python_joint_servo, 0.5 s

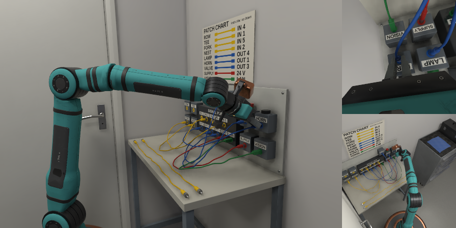R joints 39 5 94 43 41 -57, 745 -421 198, 80 -7 -60, 9 100 0, 13. Camera 62 -1054 406, 45 88 -18, 89 -46 -3
arm.servo_j([0.676, 0.087, 1.647, 0.752, 0.711, -0.994])
arm.gripper.move(0.013)

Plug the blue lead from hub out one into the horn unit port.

arm.servo_j([0.678, 0.085, 1.649, 0.756, 0.718, -0.999])
arm.gripper.move(0.028)
